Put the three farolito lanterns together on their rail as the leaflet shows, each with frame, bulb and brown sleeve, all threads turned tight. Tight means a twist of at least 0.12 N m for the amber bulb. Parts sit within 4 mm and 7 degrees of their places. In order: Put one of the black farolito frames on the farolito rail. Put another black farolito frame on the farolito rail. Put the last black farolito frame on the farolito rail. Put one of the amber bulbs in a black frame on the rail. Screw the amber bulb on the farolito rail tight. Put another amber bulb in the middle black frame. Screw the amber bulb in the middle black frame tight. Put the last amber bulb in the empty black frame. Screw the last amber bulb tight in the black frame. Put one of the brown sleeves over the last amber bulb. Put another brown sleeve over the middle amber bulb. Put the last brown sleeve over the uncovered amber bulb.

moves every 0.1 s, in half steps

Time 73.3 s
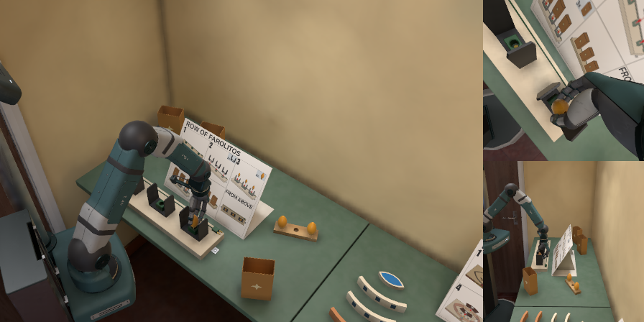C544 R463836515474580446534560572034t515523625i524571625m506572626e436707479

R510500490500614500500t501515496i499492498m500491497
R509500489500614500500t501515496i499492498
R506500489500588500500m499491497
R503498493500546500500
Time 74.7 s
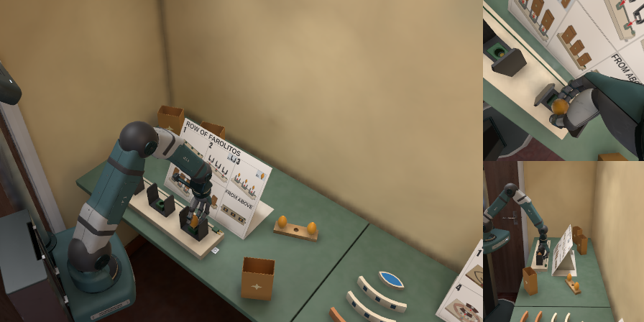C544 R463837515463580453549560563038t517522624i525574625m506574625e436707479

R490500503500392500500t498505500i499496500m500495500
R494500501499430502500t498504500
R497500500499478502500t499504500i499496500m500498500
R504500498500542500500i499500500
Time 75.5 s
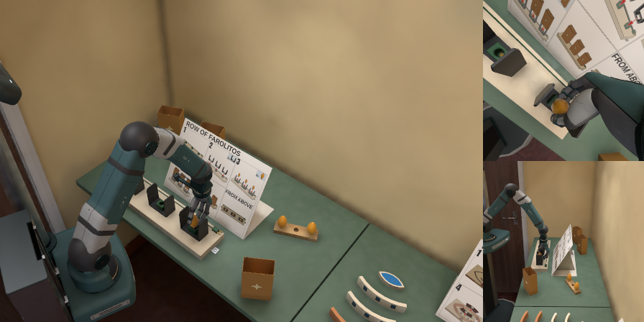C544 R464837515458580457555560557032t515524624i524571625m506572625e437707478

R506500489500608500500t501512497i499494499m500494498
R505500491500570500500t500504500i500498500m500498500
R502500497500522500500t500499500i500501500m500501500
R498500503500458500500t499497500i500503500m500503500
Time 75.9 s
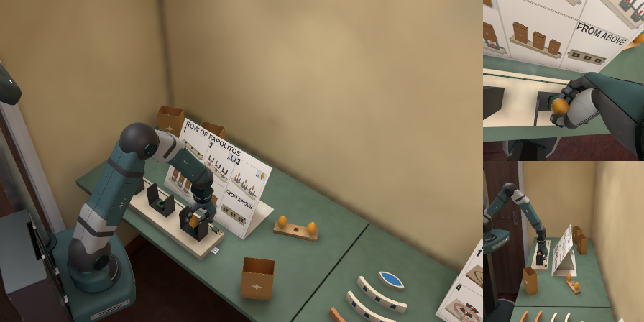C544 R464837514443580483577560523034t516523625i524572626m506572625e438705475

R495500509500408500500m500503500
R493500509500386500500
R491500508500384500500t500498500i500499500
R488500506500386500500i500499500
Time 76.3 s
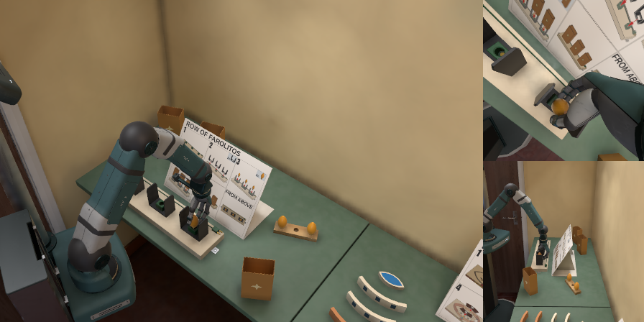C544 R463837515464580452549560564038t515521624i524574625m506575625e437707479

R489500504500394500500t500505500i500495500m500495500
R493500502500430500500t500505500i500495500
R498498499500478500500t500505500i500495500m500495500
R505500497499542502500t500503499i500499499m500499499
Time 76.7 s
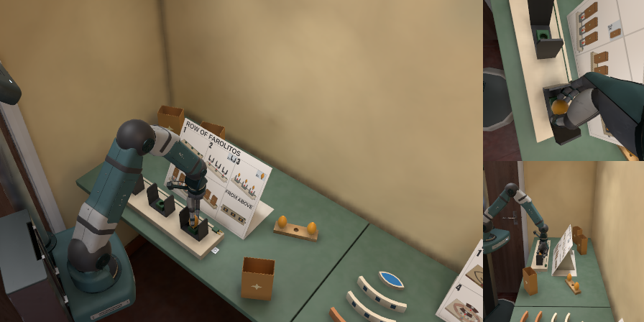C544 R463837515498580440504560580034t515522625i524571626m506572626e435707480

R511500496499592502500t500509498i499496499m500496498
R512500494500614500500t501514496i499493498m500492497
R512500492501616498500t501515497i498492499
R509500489500614500500m499492498
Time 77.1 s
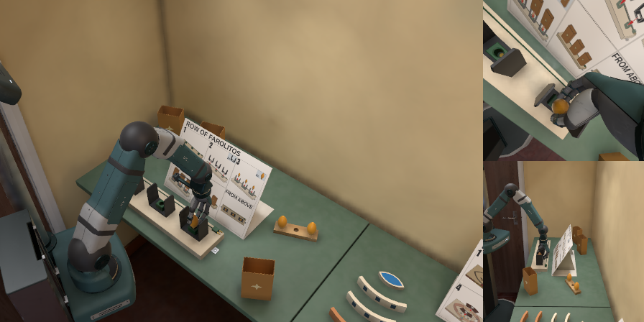C544 R463837515463580453549560563032t515524624i524571625m507572625e437707478

R507500488500608500500t501511498i499494499m499494499
R505500491500570500500t500503499i500498499m500498499
R502498494500522500500t500499500i500501500m501501500
R499500502500458500500t499497500i500503500m501503500
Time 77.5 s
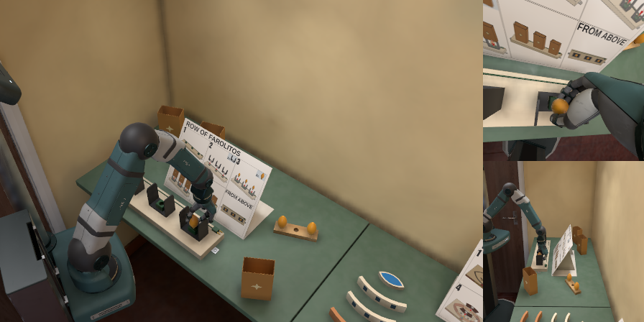C544 R464837514443580483577560523034t516523624i525572625m507572625e438705475

R497500507500408500500m500503500
R493500509500386500500
R488500508500384500500m500499500
R488500506500386500500t500499500m500499500
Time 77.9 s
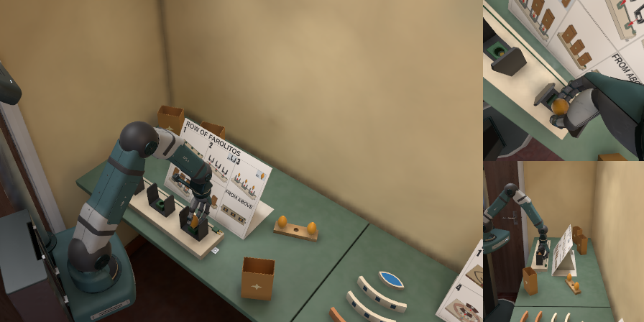C544 R463837515469580449542560568038t515521624i525574625m507575625e437707479

R489500504499394502500t500505500i499494500m500496500
R494500501499432502500m500495500
R498500499500478500500i499494500m500501500
R504500498500540500500i500498499m500499499
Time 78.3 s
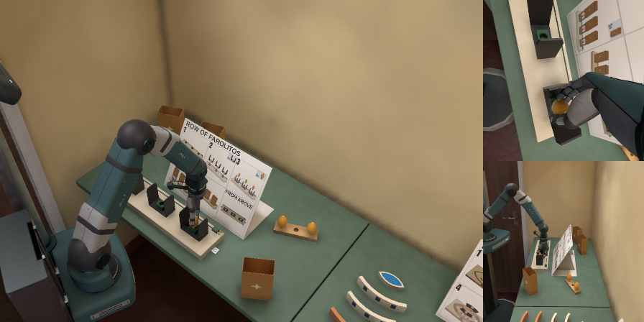C544 R463837515497580440504560580034t516523625i524571626m507573625e435707480

R511500496500588500500t500509498i499496499m500496499
R512500494500610500500t501511497i499495498m499494498
R511500493500614500500i499494499m499494499
R510498490500614500500t500512497i499493498m500494498
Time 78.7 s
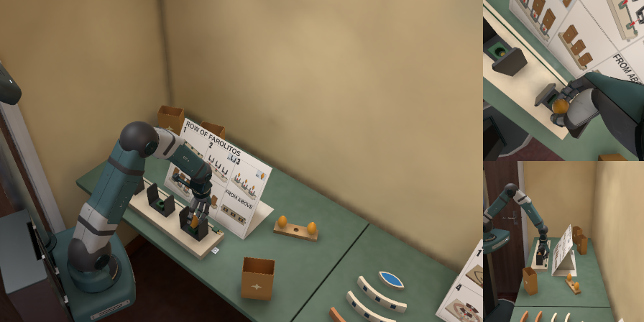C544 R463837515459580456555560558032t516525624i524571625m506573625e437707478

R509498489500606500500t500510498i499494499m500495499
R505498491500568500500t500511498i499493499m500494499
R504498495500526500500t500513497i498492498m500493498
Ri498491498
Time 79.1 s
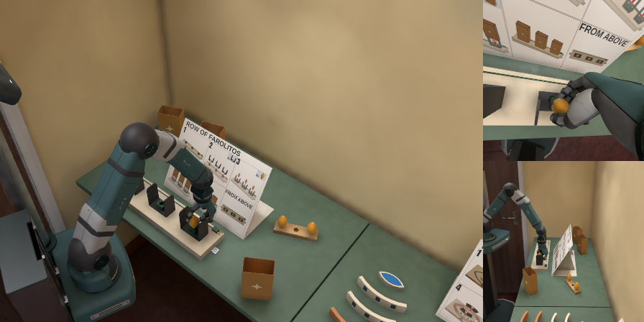C544 R463837514443580482576560524032t517525624i525571625m507572625e438706476

R502498497500500500500t499514496
hold
Rt499510498i499494499m500495499
R502498497500500500500t500504500i500498500m500498500
R501498498500494500500t500499500i500501500m500501500
R499498502500456500500t500497500i500503500m500503500
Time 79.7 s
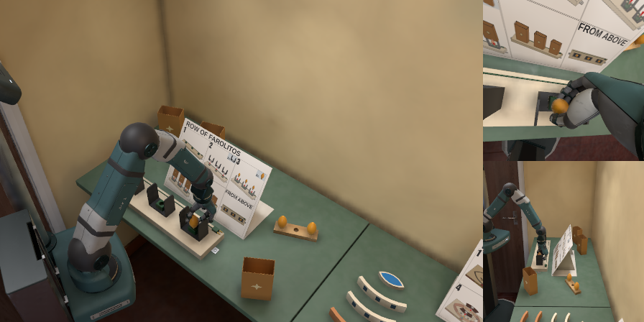C544 R464837514443580483577560523033t517524625i525571626m507572625e438706476

R495498506500412500500
R493500509500388500500
R490500510500384500500m500499500
R489500507500386500500
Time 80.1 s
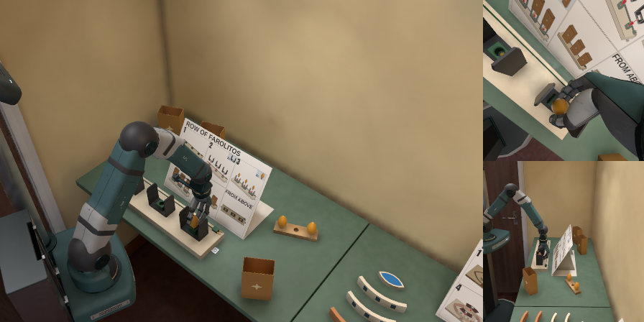C544 R463837515469580449542560568038t517521624i525574626m507575625e437707479

R489500501500394500500t498505500i499494500m499495500
R493500499500430500500
R497500500499478502500t499505500i499494500m500501500
R504500498499542502500t500503499i499498499m500498499
